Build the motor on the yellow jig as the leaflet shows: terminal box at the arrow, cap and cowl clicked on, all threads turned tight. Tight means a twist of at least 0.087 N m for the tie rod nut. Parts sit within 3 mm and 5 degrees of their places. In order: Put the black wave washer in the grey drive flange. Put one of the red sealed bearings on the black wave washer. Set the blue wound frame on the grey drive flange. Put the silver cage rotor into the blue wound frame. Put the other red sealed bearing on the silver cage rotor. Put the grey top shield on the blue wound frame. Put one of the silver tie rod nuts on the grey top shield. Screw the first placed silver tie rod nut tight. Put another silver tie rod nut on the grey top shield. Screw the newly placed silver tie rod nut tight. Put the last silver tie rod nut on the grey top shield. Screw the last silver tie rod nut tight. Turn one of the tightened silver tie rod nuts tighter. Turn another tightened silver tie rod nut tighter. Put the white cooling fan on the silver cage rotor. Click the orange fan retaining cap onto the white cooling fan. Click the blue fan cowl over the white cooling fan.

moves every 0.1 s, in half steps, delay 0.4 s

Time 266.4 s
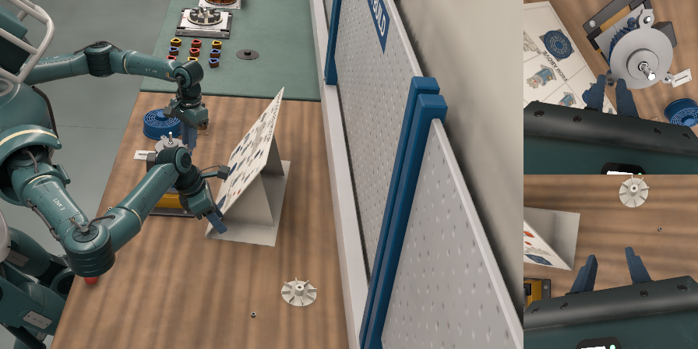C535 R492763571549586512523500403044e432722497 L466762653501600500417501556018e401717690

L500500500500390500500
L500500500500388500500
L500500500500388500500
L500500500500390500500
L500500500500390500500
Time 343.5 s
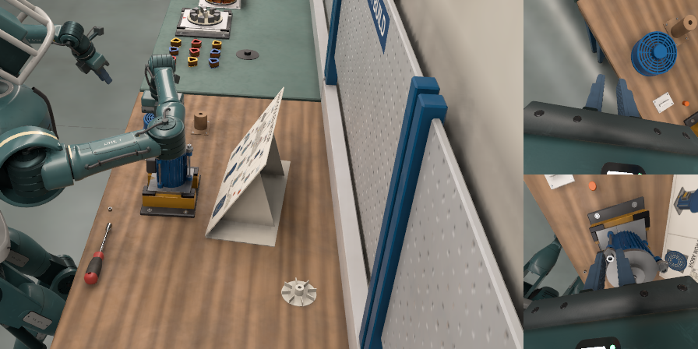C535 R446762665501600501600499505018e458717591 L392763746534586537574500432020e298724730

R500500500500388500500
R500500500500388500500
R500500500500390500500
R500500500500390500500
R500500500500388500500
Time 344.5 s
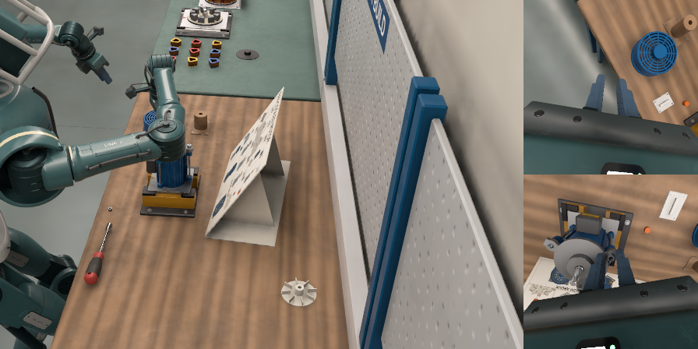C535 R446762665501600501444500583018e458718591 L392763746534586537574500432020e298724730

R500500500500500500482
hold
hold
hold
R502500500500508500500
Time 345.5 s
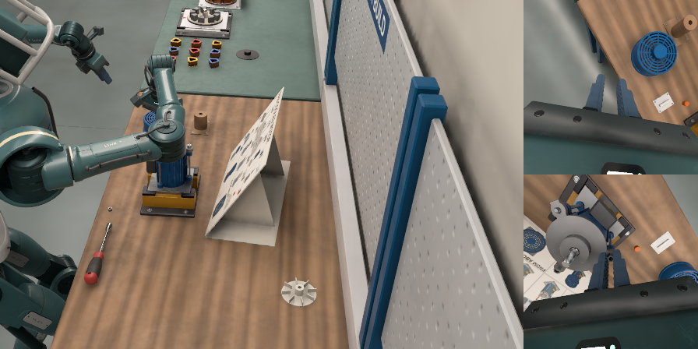C535 R446762665501600501417500556009e458719591 L392763746534586537574500432020e298724730

R502500498500612500500
R502500500500612500500
R502500500500612500500
R502500498500612500500
R502500498500612500500
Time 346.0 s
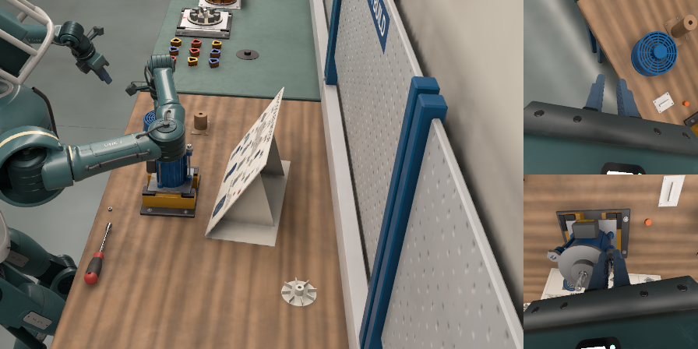C535 R446762665501600501492499600009e458718591 L392763746534586537574500432020e298724730

R502500498500612500500
R500500498498612500500
R500500498498612500500
R500500498498612500500
R500500498500610500500
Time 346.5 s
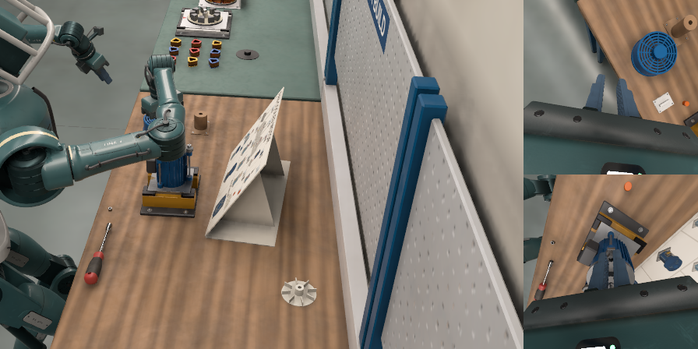C535 R446762665501600501580499560009e458718591 L392763746534586537574500432020e298724730

R500500498500610500500
R500500498500612500500
R500500498500612500500
R500500498500610500500e500490498
R500500498500610502500
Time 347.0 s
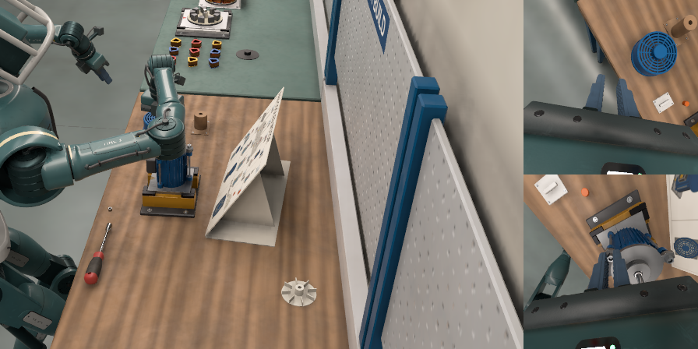C535 R446762665501600501593500464009e458717591 L392763746534586537574500432020e298724730

R500500498500612502500
R500500498498612500500
R500500498498612500500
R500500498500610500500
R500500498500610500500
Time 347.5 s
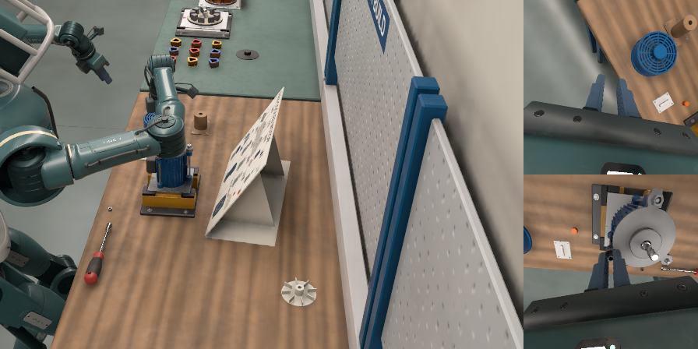C535 R446763665501600501520501402009e458715590 L392763746534586537574500432020e298723730

R500500500500604500500
R500500500500568500500
hold
hold
hold
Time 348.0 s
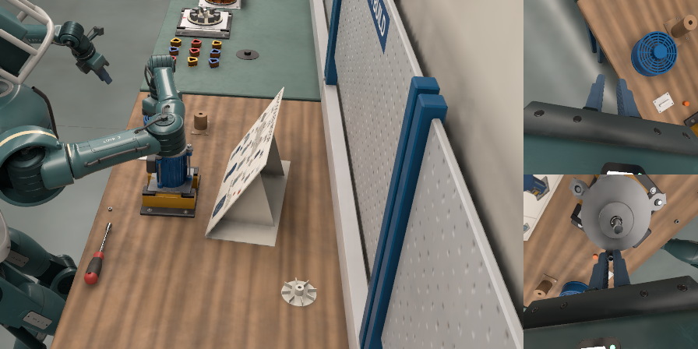C535 R446763665501600501422501438009e458714590 L392763746534586537574500432020e298723730

R500500498500500500510
R500500498500500500509
R500500500
hold
R500500502500476500500
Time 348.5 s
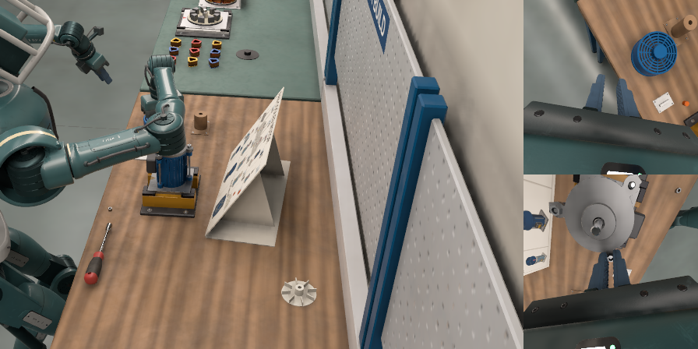C535 R446763665501600501411501455009e458713590 L392763746534586537574500432020e298723730

R500500500500434500500
R500500500500402500500
R500500500500390500500
R500500500500388500500
R500500500500388500500
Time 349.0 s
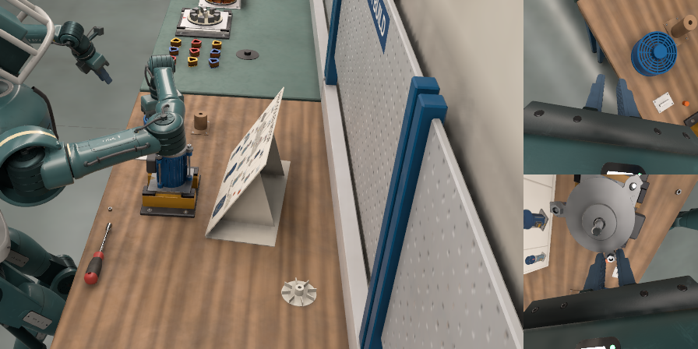C535 R446763665501600501413501450018e458714590 L392763746534586537574500432020e298723730

R500500500500388500500
R500500500500390500500
R500500500500390500500
R500500500500388500500
R500500500500388500500
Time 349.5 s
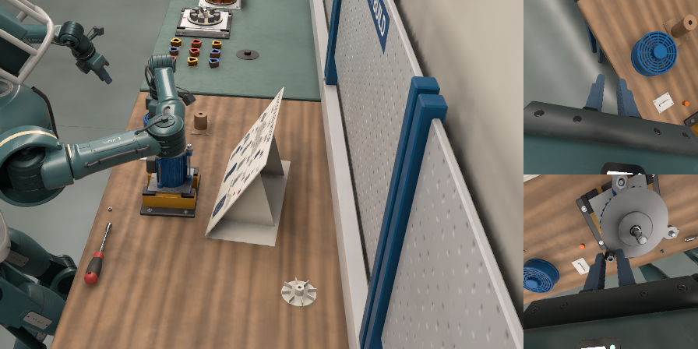C535 R446763665501600501501501400018e458715590 L392763746534586537574500432020e298723730

R500500500500390500500
R500500500500390500500
R500500500500388500500
R500500500500388500500
R500500500500388500500
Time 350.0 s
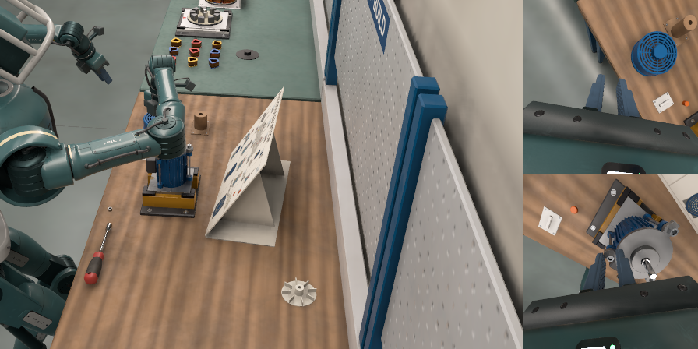C535 R446763665500600501585500447018e458716591 L392763746534586537574500432020e298723730

R500500500500390500500
R500500500500390500500
R500500500500388500500
R500500500500388500500
R502500500500390502500
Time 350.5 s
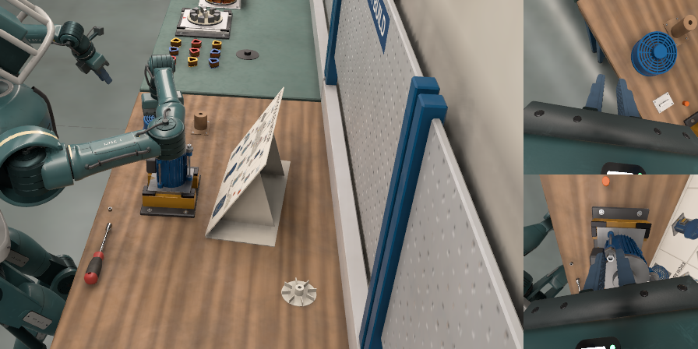C535 R446763665501600500590499544018e458717591 L392763746534586537574500432020e298723730

R500500500500390502500
R500500500500388500500
R500500500500388500500
R500500500500388500500
R500500500500390500500
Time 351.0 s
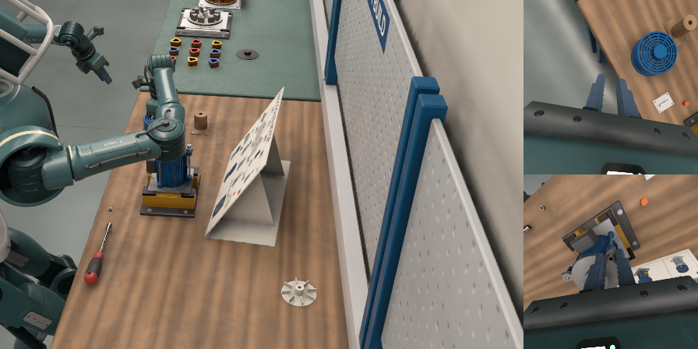C535 R446762665501600501512499599018e458718591 L392763746534586537574500432020e298723730

R500500500500414500500
R500500500500456500500
hold
R500500500500498500500
R500500500500500500482
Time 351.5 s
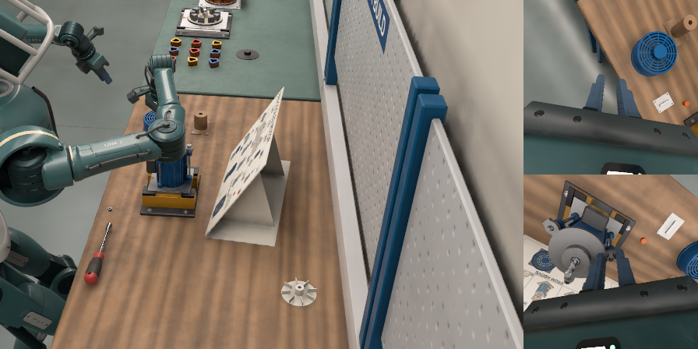C535 R446763665501600501423500564018e458719591 L392763746534586537574500432020e298723730

hold
hold
hold
hold
hold
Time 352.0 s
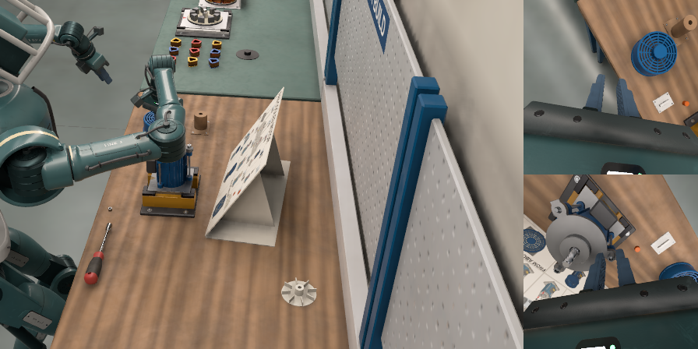C535 R446763665501600501416500555013e458719591 L392763746534586537574500432020e298723730

R500500498500524500500
R500500498500568500500
R500500498500600500500
R500500498500610500500
R500500498500612500500
R500500498500612500500
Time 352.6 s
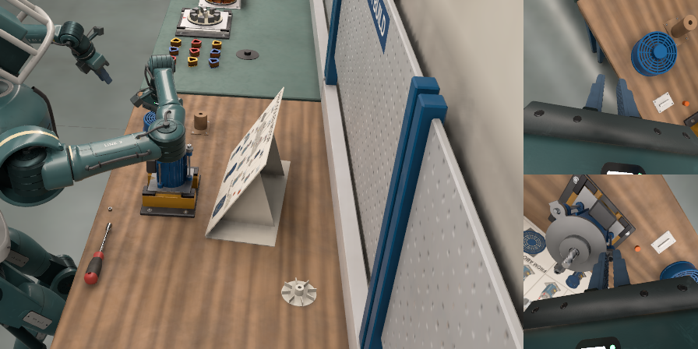C535 R446763665501600501424500565009e458719591 L392763746534586537574500432020e298723730

R500500498500612500500
R500500498500612500500
R500500498500612500500
R500500498500612500500
R500500498500612500500
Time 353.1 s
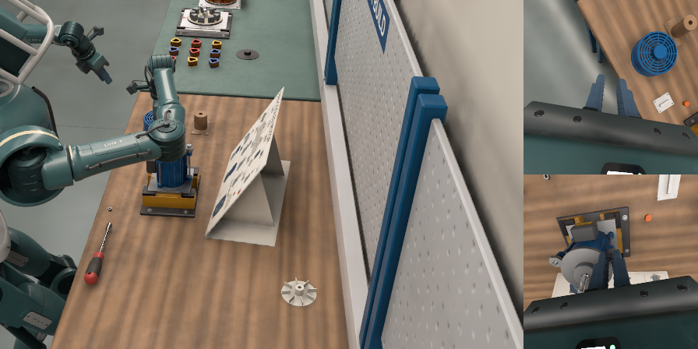C535 R446763665501600501503499600009e458718591 L392763746534586537574500432020e298723730

R500500498500612500500
R500500498500612500500
R500500498500614500500
R500500498500612500500
R500500498500612500500
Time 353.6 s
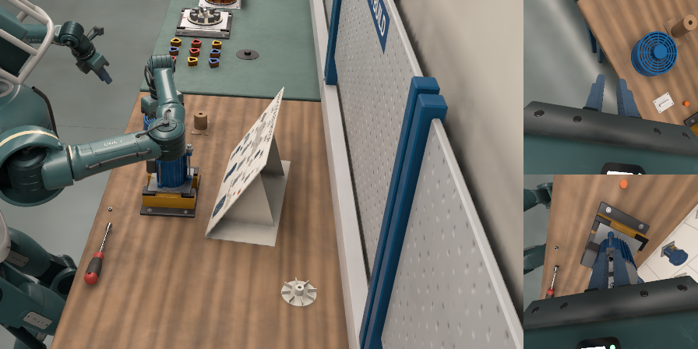C535 R446763665501600501591499542009e458717591 L392763746534586537574500432020e298723730

R500500498498612500500
R500500498500612500500
R500500498500612500500
R500500498500612500500e498486502
R500500498500612500500
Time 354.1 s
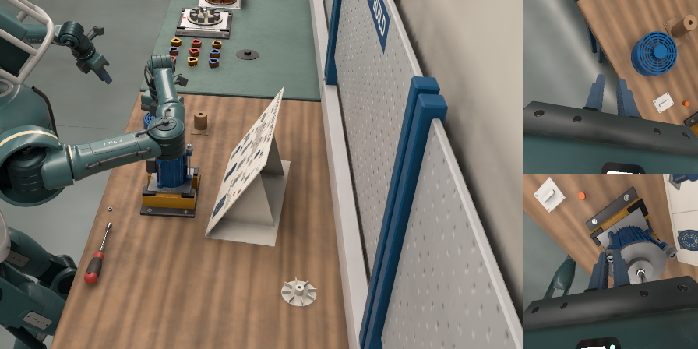C535 R446763665501600501589500454009e458717590 L392763746534586537574500432020e298723730

R500500500500612502500
R500500498498612502500
R500500498500612500500
R500500498500586500500
R500500498500544500500
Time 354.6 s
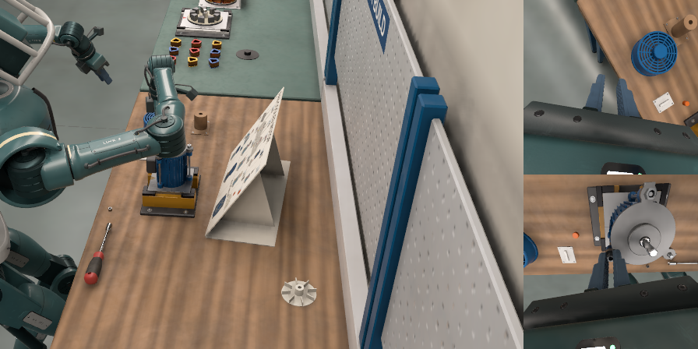C535 R446763665501600501508501400009e458715590 L392763746534586537574500432020e299724730

hold
hold
hold
R500500498498498500511
hold
